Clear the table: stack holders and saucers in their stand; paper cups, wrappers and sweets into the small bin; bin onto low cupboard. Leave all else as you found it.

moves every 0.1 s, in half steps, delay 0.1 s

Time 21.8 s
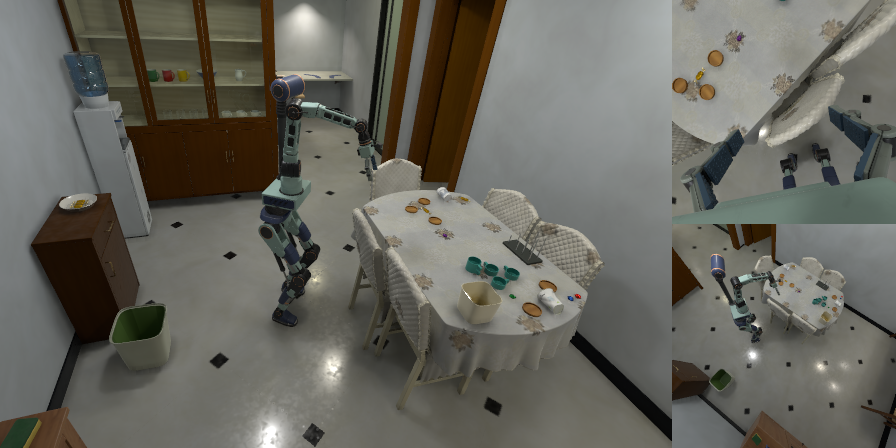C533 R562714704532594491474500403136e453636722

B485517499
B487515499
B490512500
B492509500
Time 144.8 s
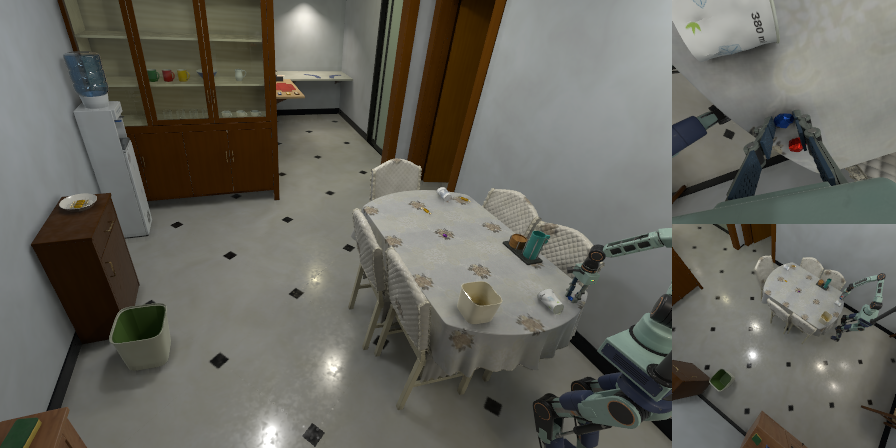C533 R823812586500600500483500599033e866681540

hold
R500474500500500500497
R500444500
R500418500e504456461
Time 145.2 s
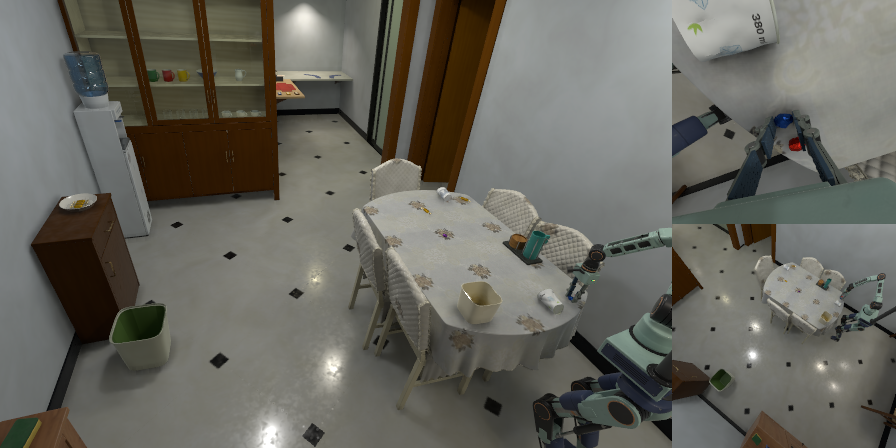C533 R823810586500600500483500599032e866680539

R497408499e501454455
R487408495e494454459
R468414493e483456468
R434432486e468462488
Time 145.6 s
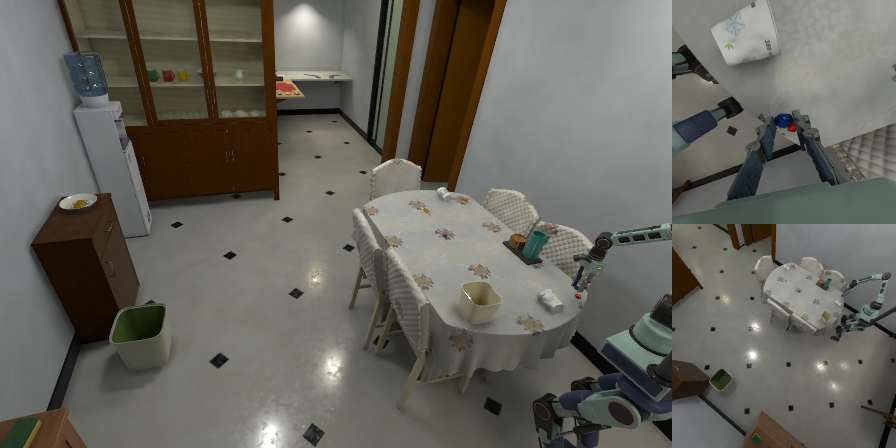C533 R822791586500600500483500599031e866670530

R404454478e453472508
R384474474e443480524
R377488473e438488533
R376494471e434494537
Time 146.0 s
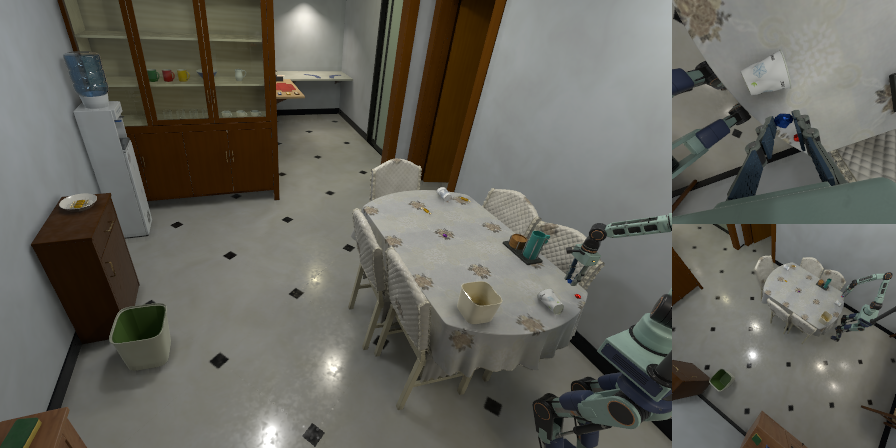C533 R803780581500600500483500599031e856662530

R376494471e431498536
R377492473e428502535
R375492472e426506534
R377494473e424510531
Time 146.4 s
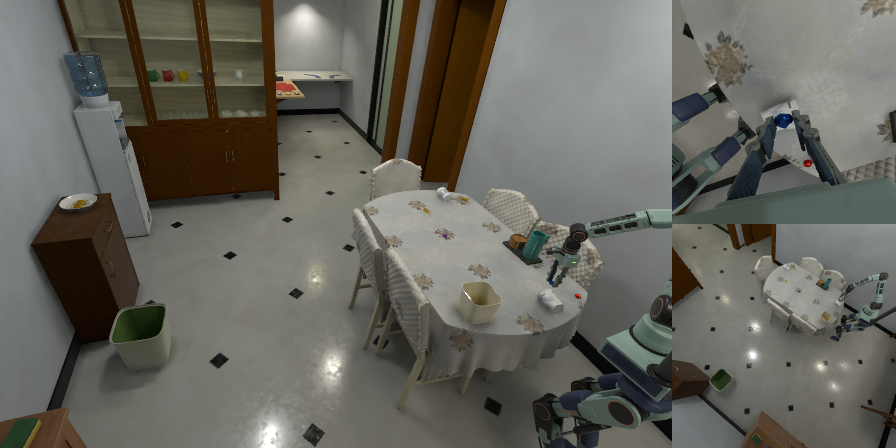C533 R776778575501600500483500599031e840662538

R376494471e419512531
R377494473e418516527
R377494473e414520524
R376494471e412522519
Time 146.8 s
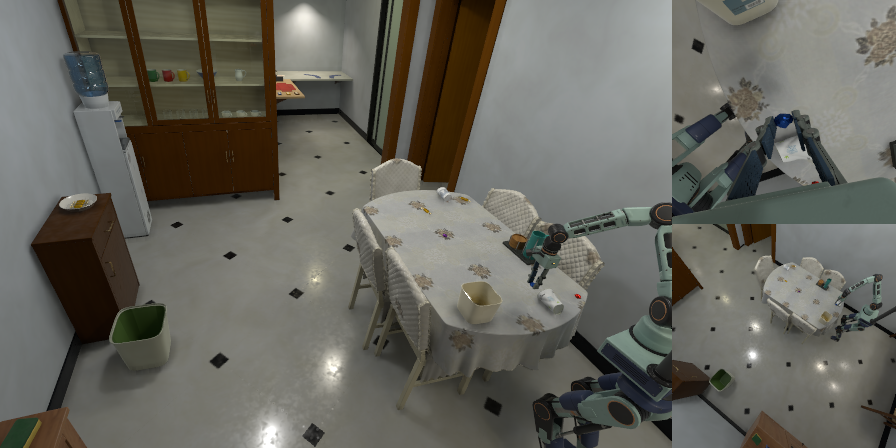C533 R749777569501600500483500599031e821665545

R376492471e409526513
R377494473e408530510
R377494473e405532504
R377494473e403534496
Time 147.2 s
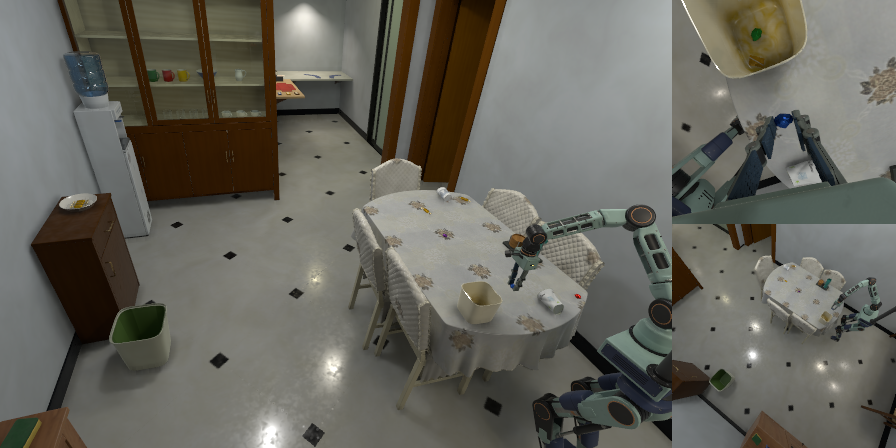C533 R722775563501600500483500599031e801671548

R379494472e403540490
R393494474e414538485
R414496480e429532484
R439496488
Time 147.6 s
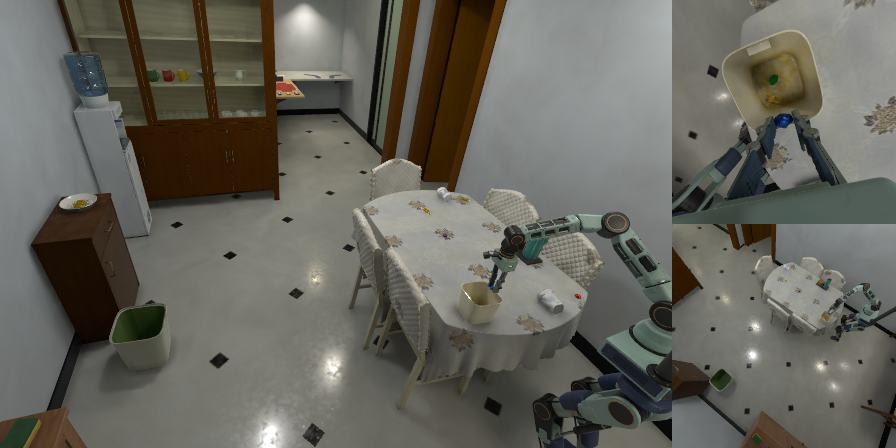C533 R696774556501600500483501599031e779680546

R462498494
R480498496
R490498498
hold
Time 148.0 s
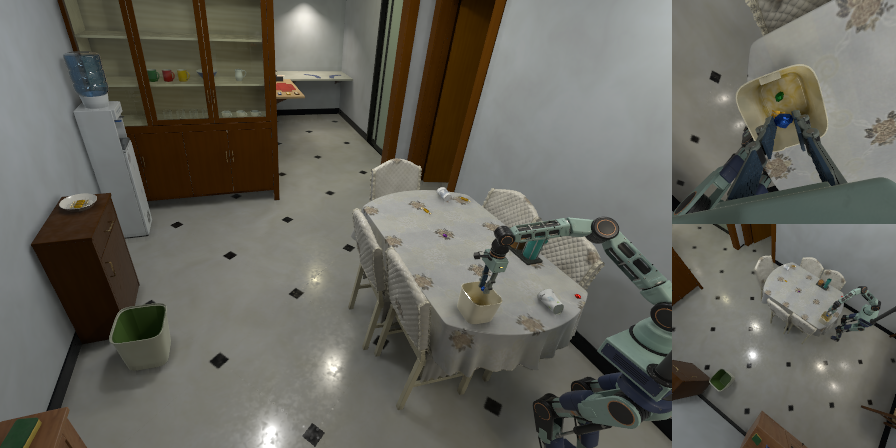C533 R687773554500600500483500599031e771683543

hold
hold
hold
R500520500
R500542500
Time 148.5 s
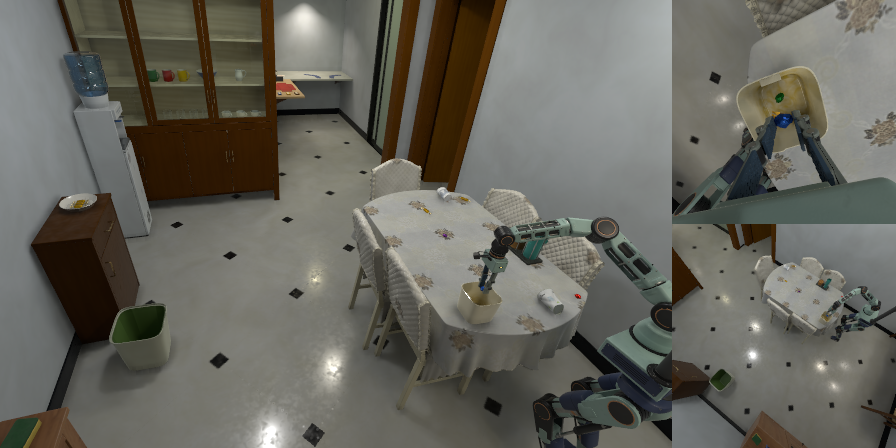C533 R686773554500600500483500599031e771683543

R498560501500502500500
R498568501
R499572498e490536511
R500570500e492538512
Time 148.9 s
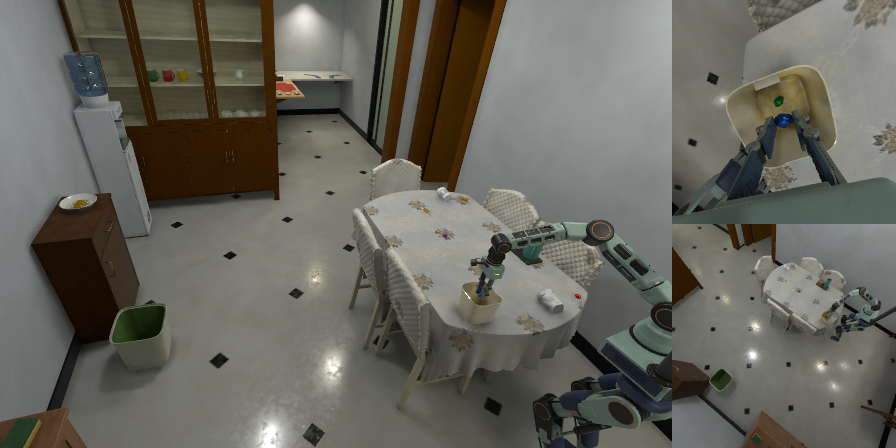C533 R686785554500600500484500599031e769688545

R500560500
R500546500500500500517
R500524500
hold
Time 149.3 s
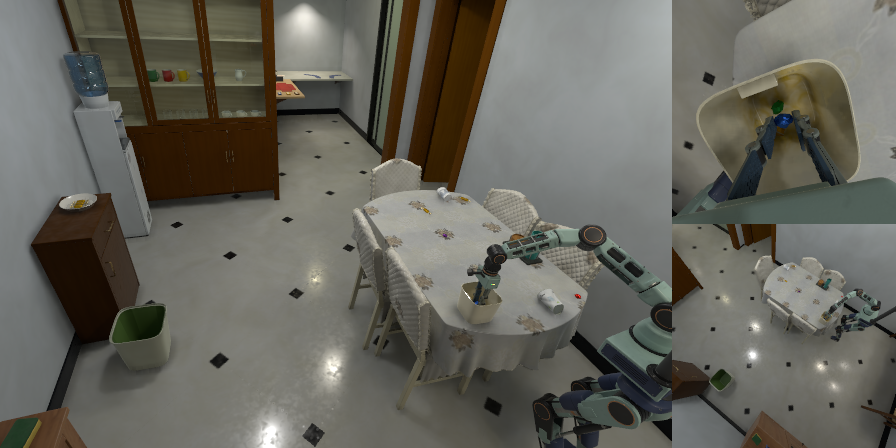C533 R686798554500600500484500599031e767695546

hold
hold
hold
hold
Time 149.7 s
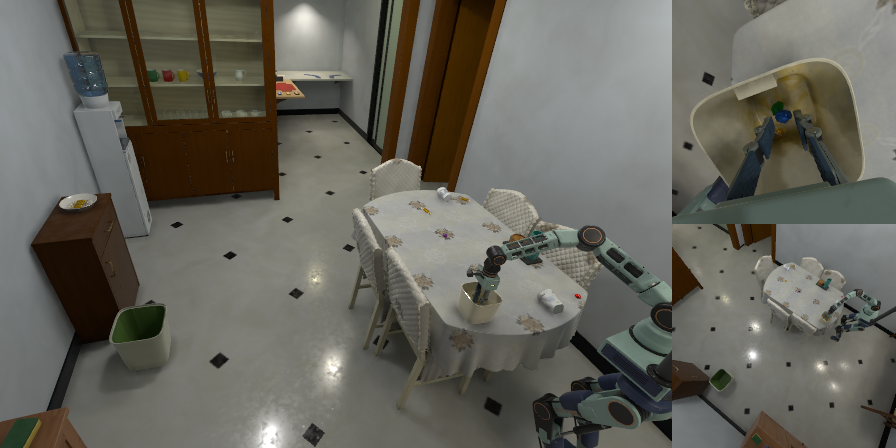C533 R686799554500600500484500599041e767696546

hold
hold
hold
R499466498
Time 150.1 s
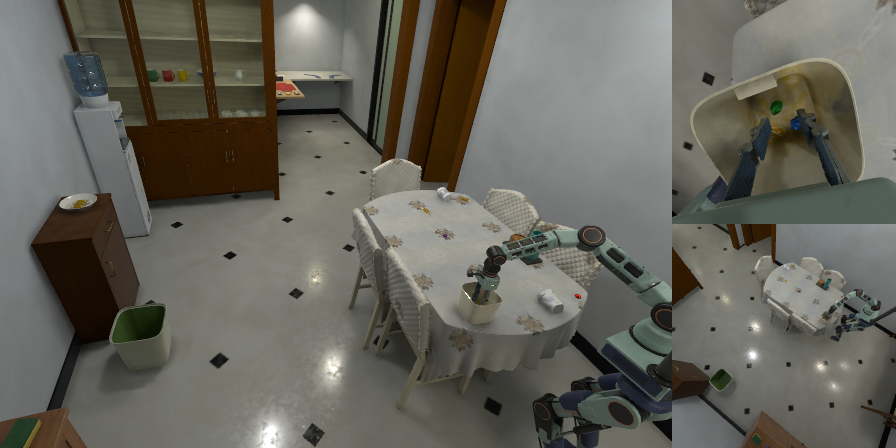C533 R686799554500600500484500599048e767696546

R500428500
R500396500
R508390503500502500500e526448490
R544416510500510500500e554444502
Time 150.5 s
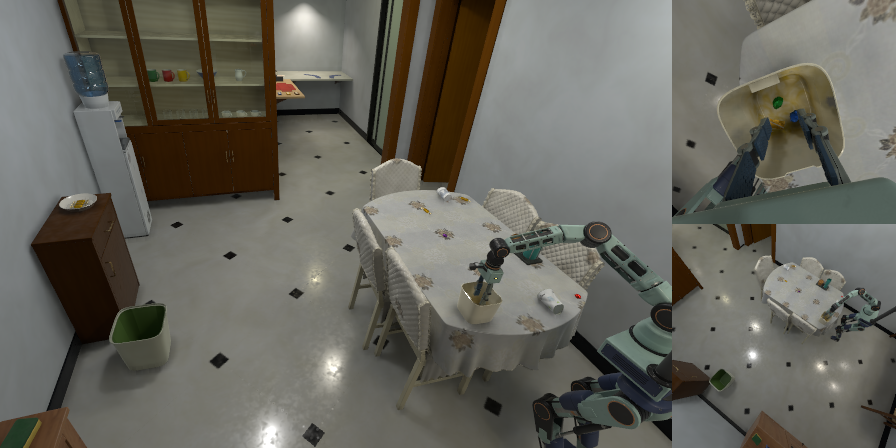C533 R686785554500600500484500599048e769688544

R586452520500518500500e579440509
R609486526498524501500e594446512
R619504529497528499500e596450508
R623512527497528499500e591456502
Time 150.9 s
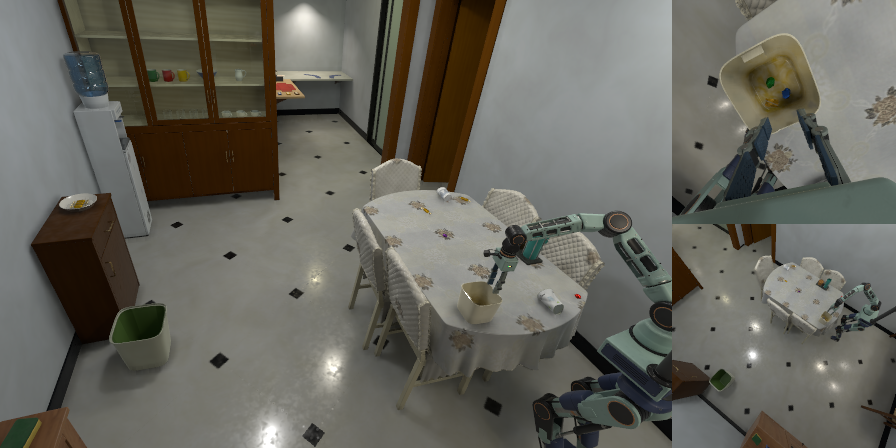C533 R702773558499600501496499600048e785675546

R623512527499528498500e590460494
R621512528499528498500e584466490
R621512528499528498500e581466484
R621512528499526498500e577470480
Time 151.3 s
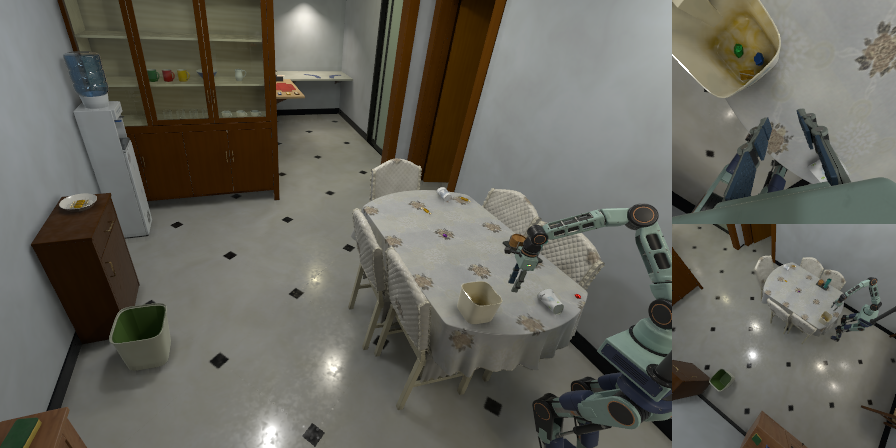C533 R732776565499600501520500598048e809664544

R625514528499526498500e575474476
R621512528499526498500e570476474
R621512528499528498500e565480474
R623512527499528498500
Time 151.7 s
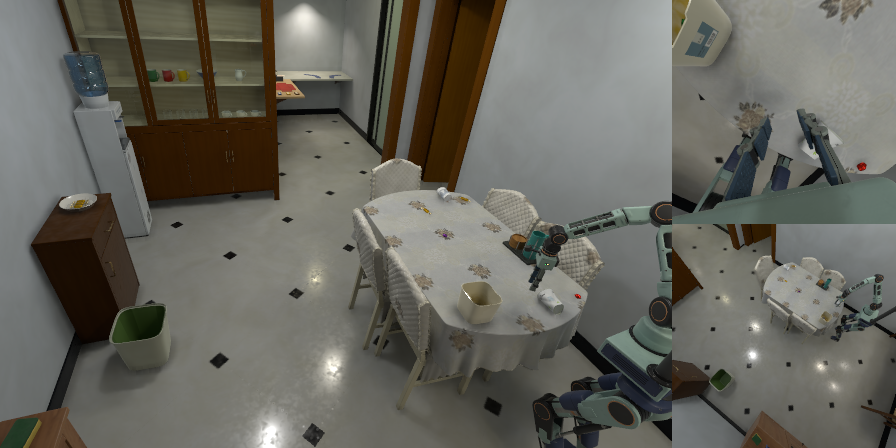C533 R755779570499600501537500593048e822660540

R623514527499528498500
R621514528499528498500
R619512529500526500500e557496476
R624512529500526500500e559500475
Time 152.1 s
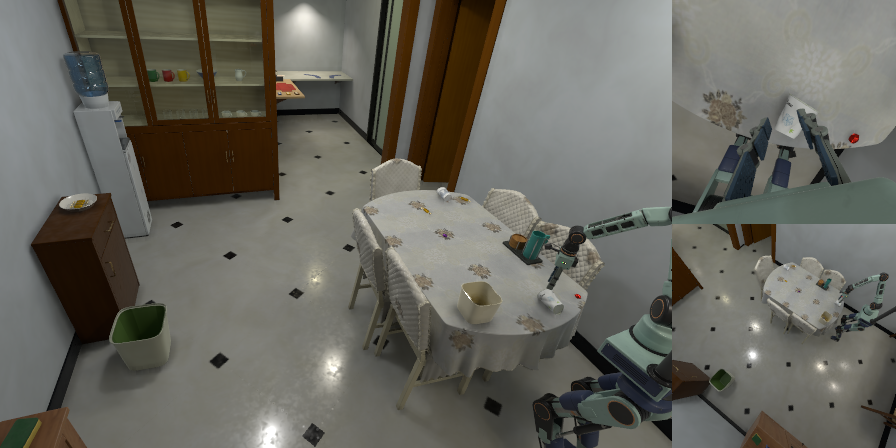C533 R781781576499600500556500583048e835656534

R623512527500528500500e553504477
R623512527499528498500e548506480
R624512529499528498503e547508483
R621514528501526497500e546512485
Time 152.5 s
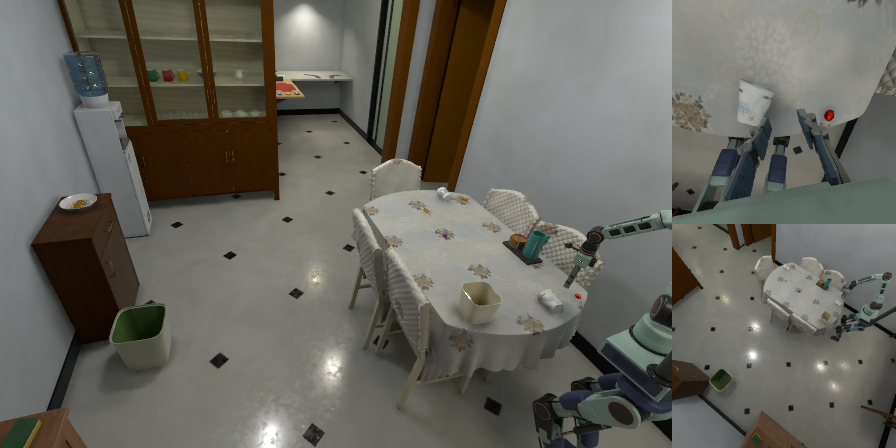C533 R808784583499600500572501570048e848657529

R613516525501524497500
R585530518499520498500
R552544513500512500500
R523550507502506499500
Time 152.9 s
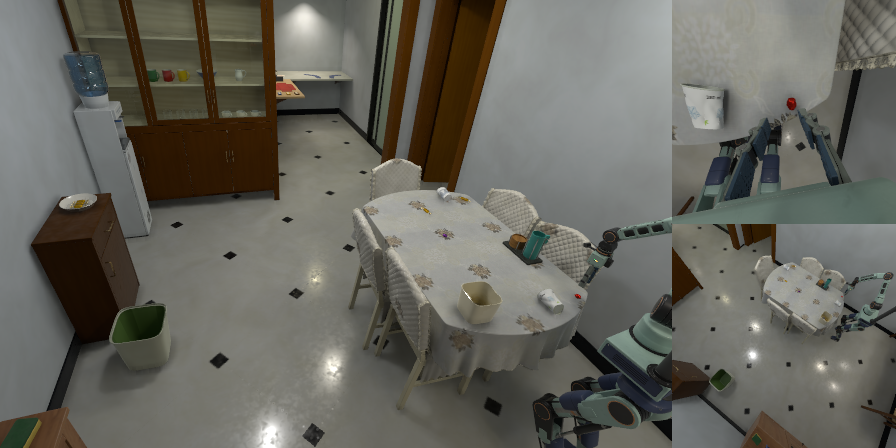C533 R832788588499600500583501555051e857661527

R507546501
R499532498
R500520500
R498510501
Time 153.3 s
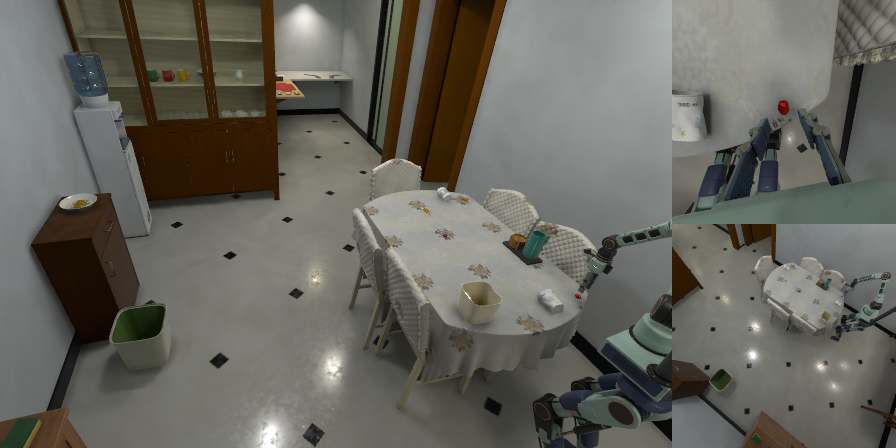C533 R835798589499600500585501553051e859666532

hold
hold
hold
R499514503499512498500
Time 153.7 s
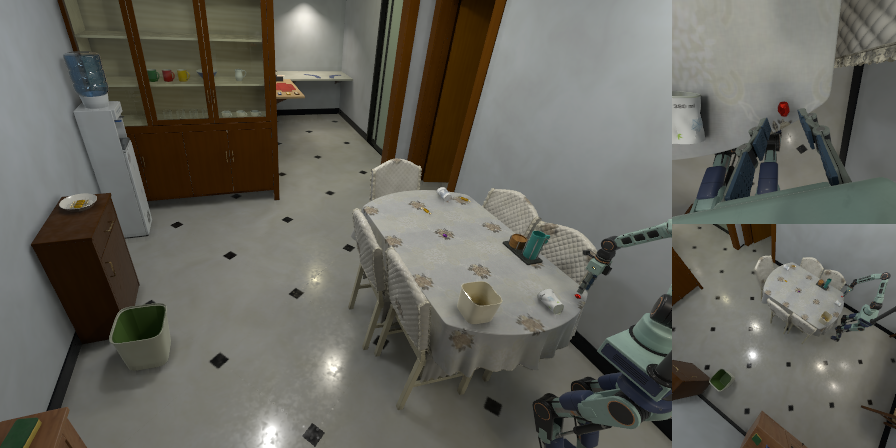C533 R835799589499600501585500553051e859666533

R496530506499524498497
R494540507500520500500
R497542503500512500495e500526524
R501536502
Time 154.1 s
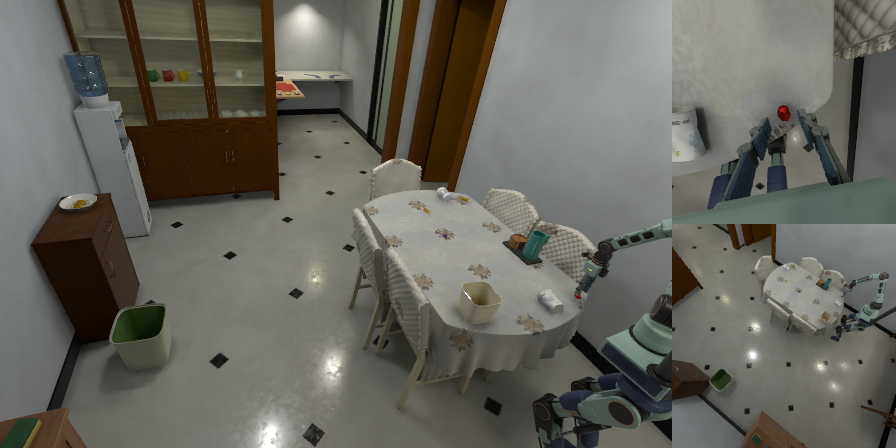C533 R834806590500600500591500542047e857671538

R500528500500502500494
R500522500
R500516500
R500508500
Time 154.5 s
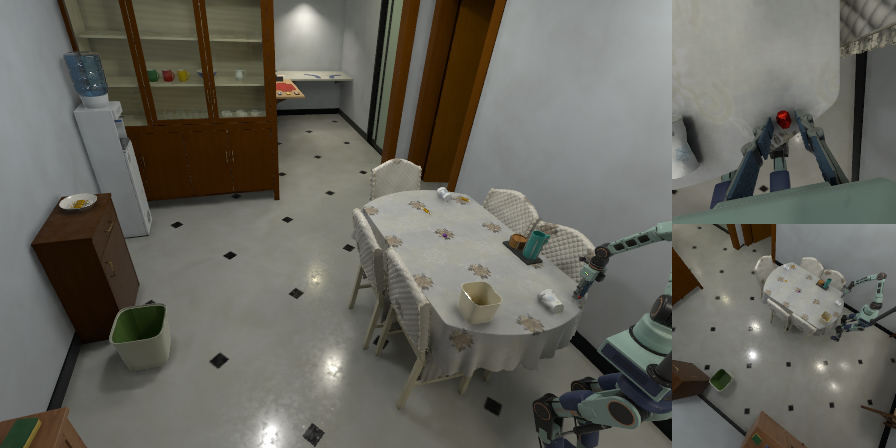C533 R834811590500600500592500540040e857673540

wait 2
R500502500
R500500500500500500490
R500498500500500500490
R500498500500500500490
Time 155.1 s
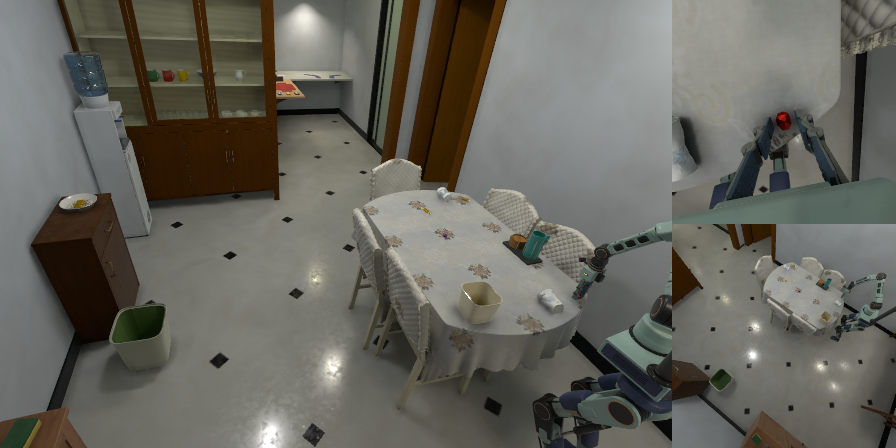C533 R834812590500600500592500540040e857674541

R500500500500500500490
hold
hold
hold
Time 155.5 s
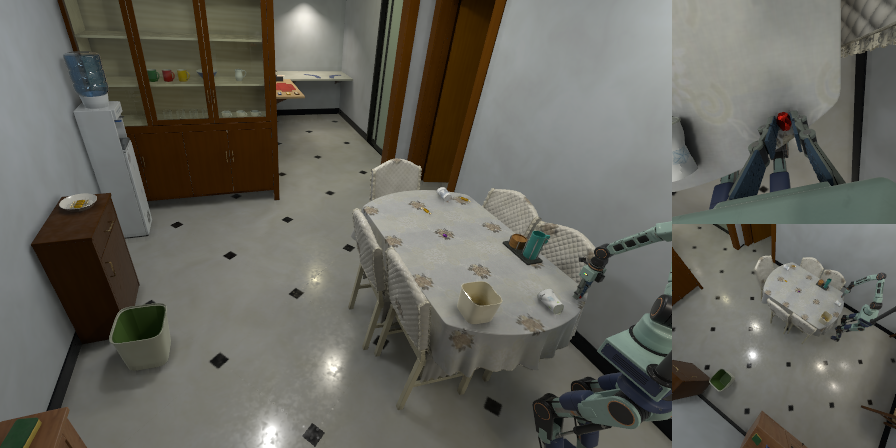C533 R834812590500600500592500540024e856674541

hold
R500500500500500500504
hold
hold
hold
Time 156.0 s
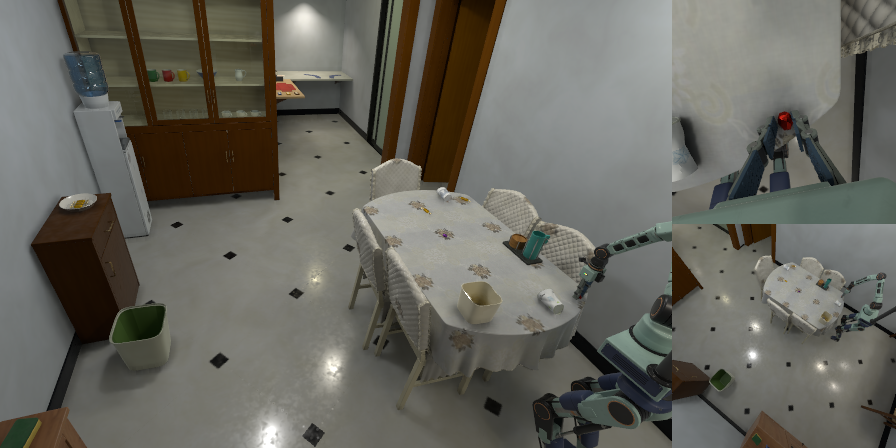C533 R834812590500600500592500540028e856674541

R500500500500500500494
hold
hold
hold
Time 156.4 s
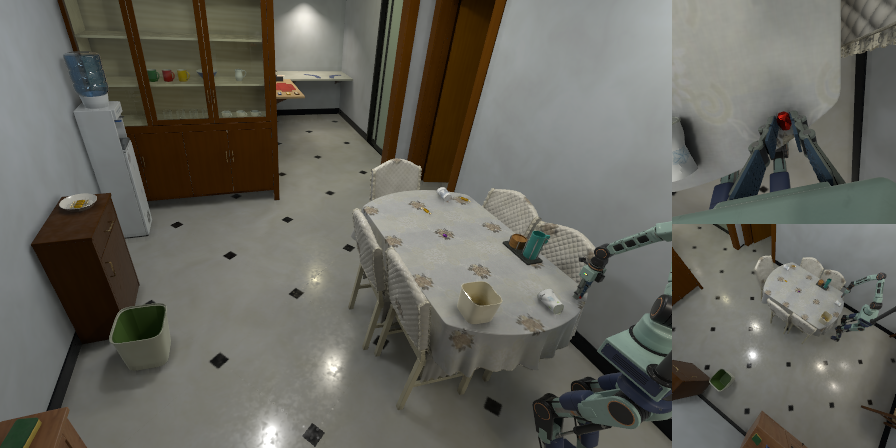C533 R834812590500600500592500540023e856674541

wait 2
R500472500
R500442500
R499420498
R497412499e500454453
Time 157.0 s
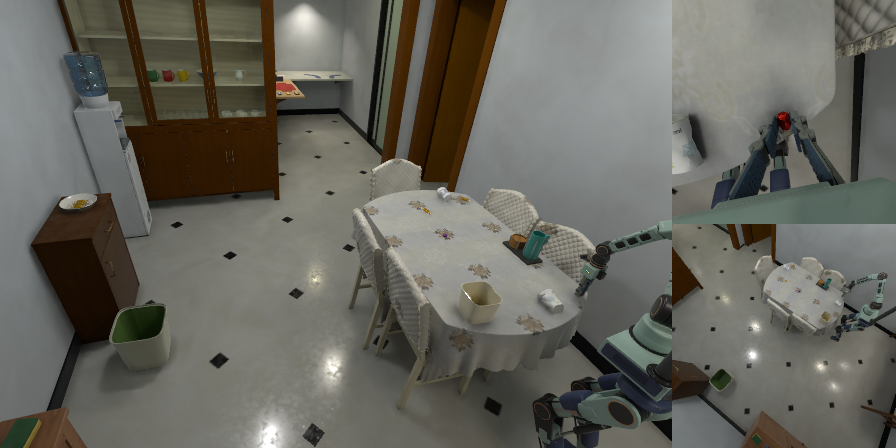C533 R834806590501600500592499540023e856670538

R486408498e495454452
R470412492
R438432485
R407452479
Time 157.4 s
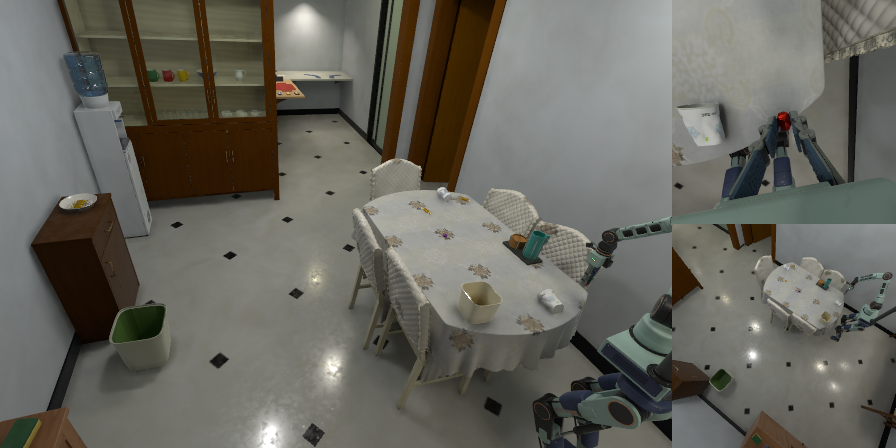C533 R831786589501600500592499540023e854659527

R385474476
R379488472e450486512
R376492471
R376492471
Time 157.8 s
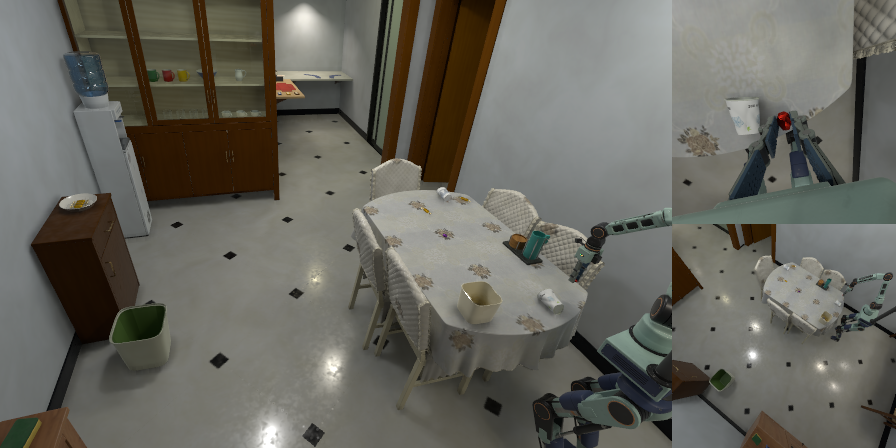C533 R808779584501600500592499540023e843653526

R376494471
R378494470e448502520
R378492470
R379492472499498503500
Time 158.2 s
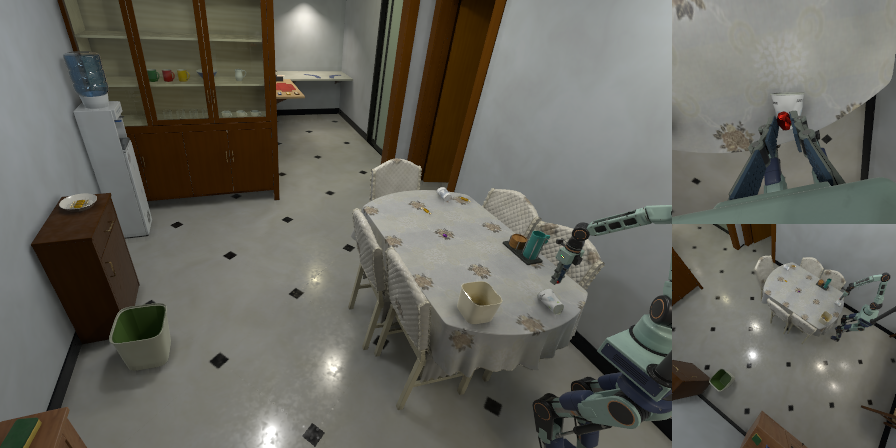C533 R778778576501600500592499540023e826653531

R376494471
R376494471e438516522
R379494472e435520521
R378494470e430524519
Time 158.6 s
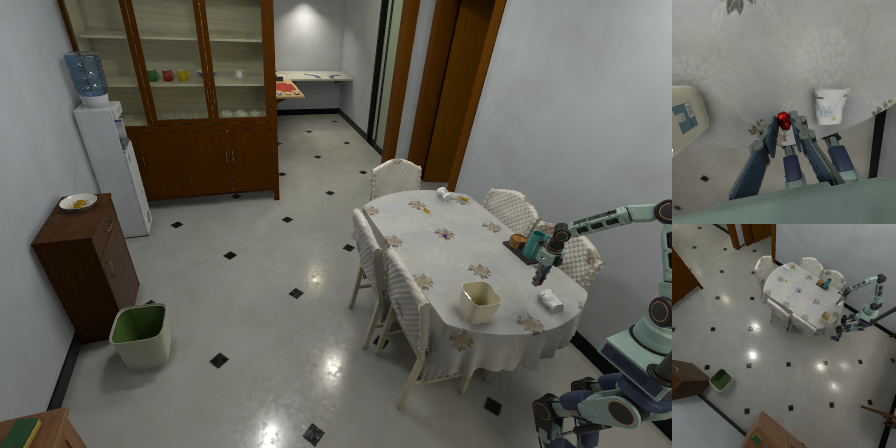C533 R755776571501600500591499541023e815655535

R378492470e426526517
R378492470e425528515
R376494471e420532513
R376494471e417538507
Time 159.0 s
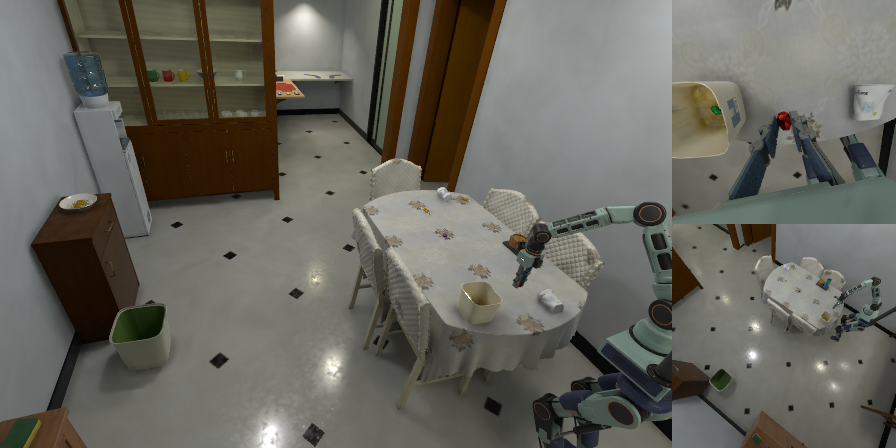C533 R728774564501600500591499541023e799661538

R379494472e417540501
R381492471e415544497
R396494475
R414496480
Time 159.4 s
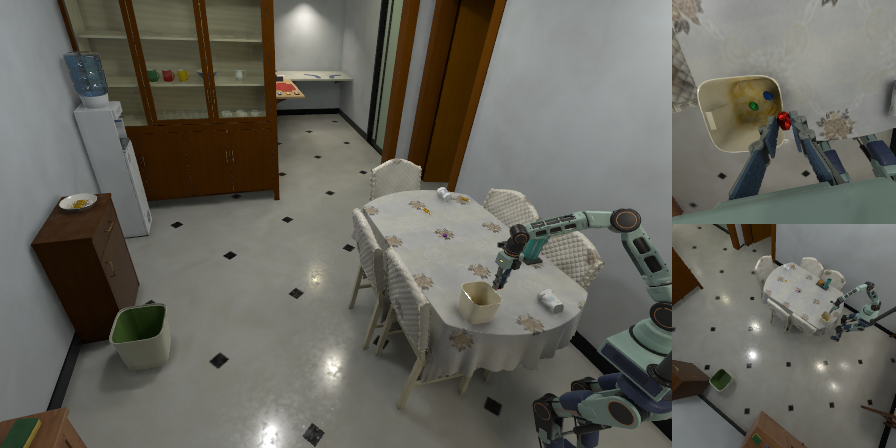C533 R702773558501600500591499541023e780670539

R439498487
R460498490
R480498496
R491500500
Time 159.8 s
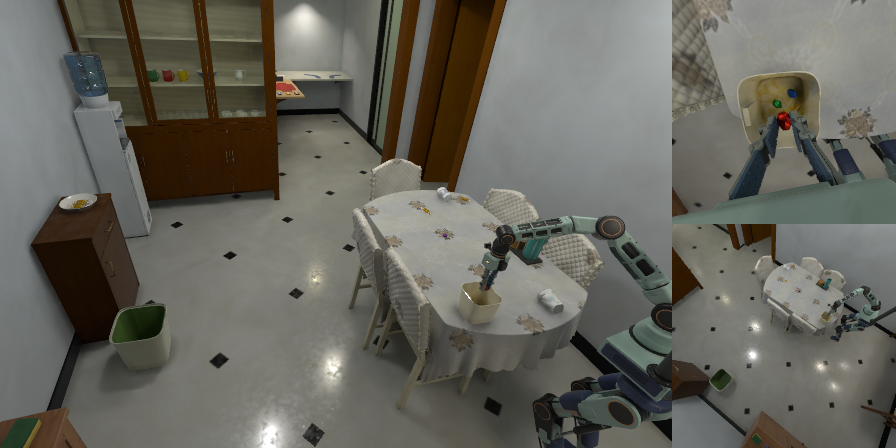C533 R687772554500600500591500541023e769676536

hold
hold
R500498500
hold
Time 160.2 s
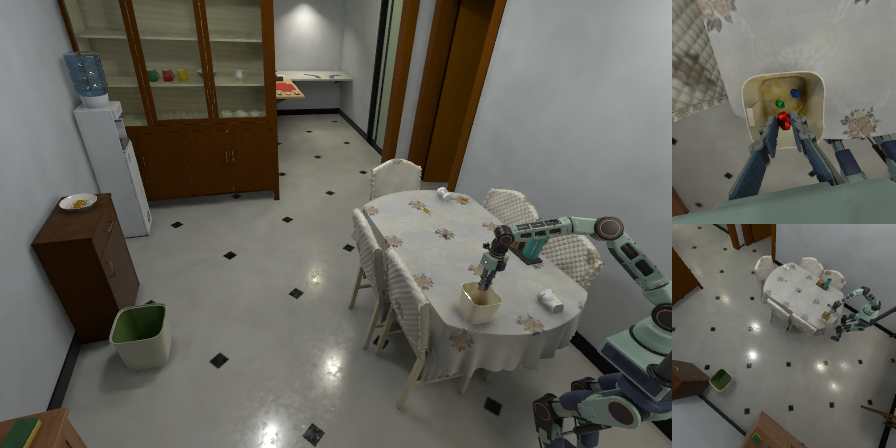C533 R686772554500600500591500541023e768677536

R500504500
R500522500
R500542500
R501562502500502500500
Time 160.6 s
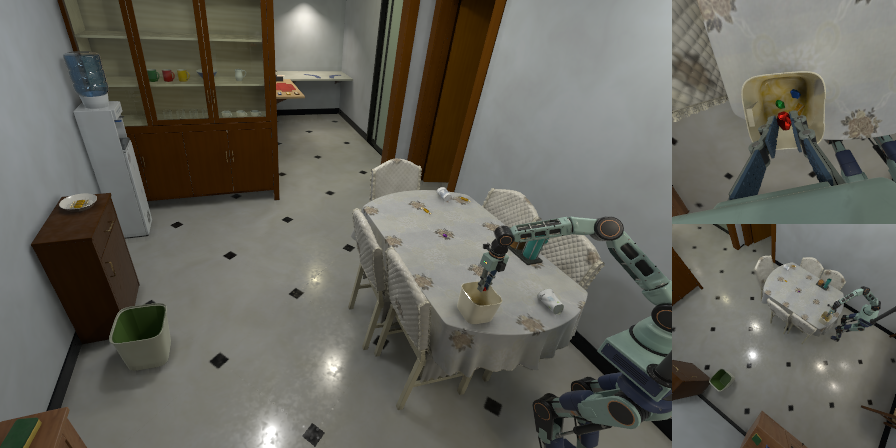C533 R686774554500600500591500541023e768677536

R501572502e490534516
R501576502
R501576502
R501564502
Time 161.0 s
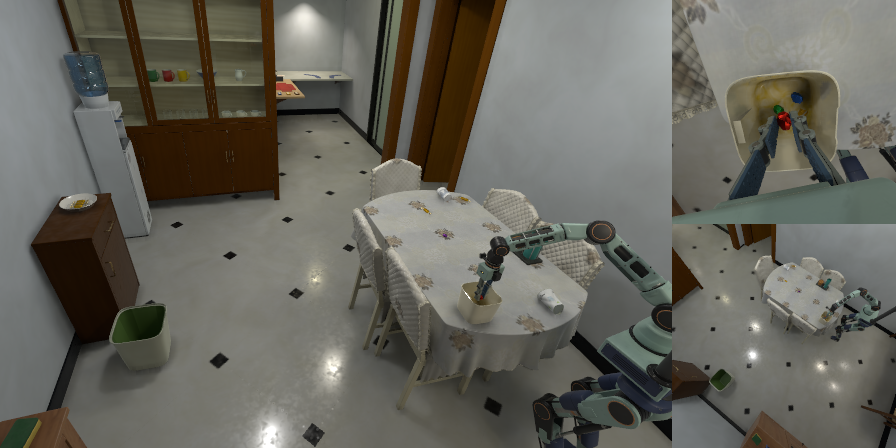C533 R686789554500600500592500540023e765684539

R500548500500500500517
R500526500
hold
hold
